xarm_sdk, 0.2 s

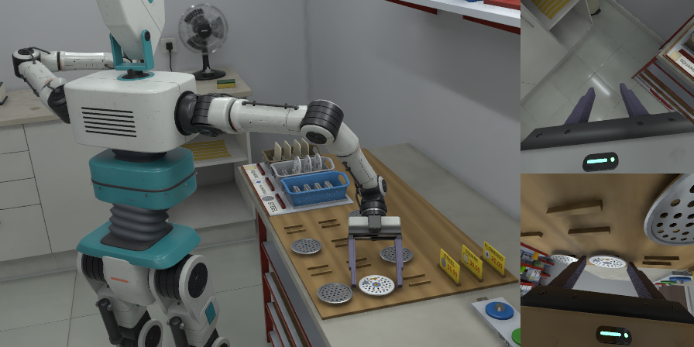R 8 -685 847, -75 -26 -61, 33 -94 0, 98. L 489 290 1040, 42 0 -91, 0 -100 0, 60. Base. Camera -1221 -1027 1665, 82 43 -38, 44 -90 -7
right.set_servo_cartesian([8.4, -684.9, 847.0, -179.9, 52.2, 19.3])
right.set_gripper_position(649)
left.set_servo_cartesian([489.0, 290.3, 1040.1, 179.9, -24.8, 0.1])
left.set_gripper_position(401)
base.move(0.0, 0.0, 0.0)

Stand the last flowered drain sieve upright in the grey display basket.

right.set_servo_cartesian([8.6, -684.9, 847.3, -180.0, 52.1, 19.3])
right.set_gripper_position(476)
